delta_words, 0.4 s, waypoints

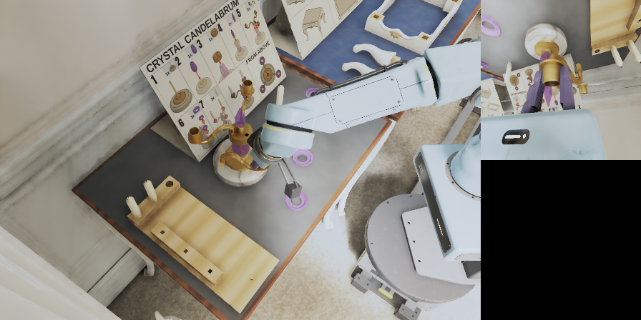R 32 675 435, -24 94 23, -73 -1 -69, 25. Camera 878, -1 84 55, 100 1 0

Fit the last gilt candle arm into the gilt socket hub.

R right 34 up 24 away 45 cw 23 tipright 1 close 25
